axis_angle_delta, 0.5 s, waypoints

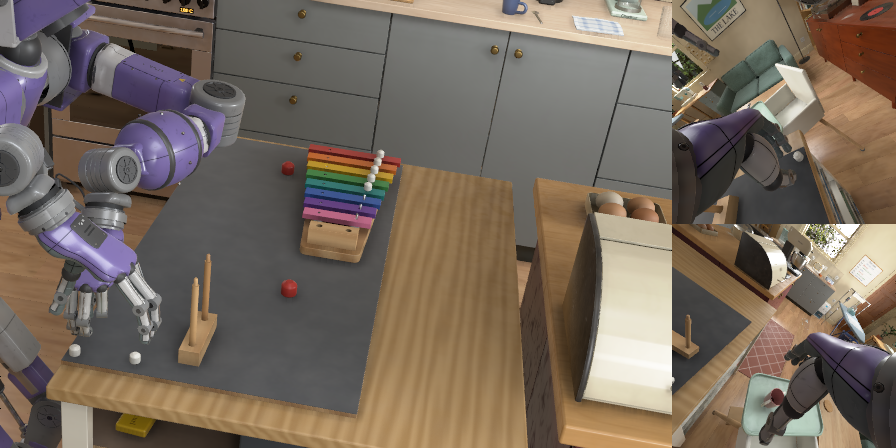R 388 -434 1097, 0 0 -100, 100 0 0, 96, tips 15 -12 123, 21 106 124, 4 106 125, -13 107 122. L 287 -238 939, 0 1 -100, -15 99 1, 26, tips 15 -26 124, 24 -67 125, 6 -67 125, -10 -40 66. Base. Camera 723 -1346 1767, -7 88 -48, 98 14 12

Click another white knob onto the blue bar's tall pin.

right position: 0.0 0.0 0.1; rotation: 0.60 -0.80 -0.06 0.1
left position: -1.0 -1.7 -0.8; rotation: -0.16 -0.10 -0.98 2.5; gripper: 2.6; thumb: 0.0 0.0 0.0; index: 0.0 0.1 0.0; ring: 0.0 0.0 0.0
base: 0.0 0.0 0.0
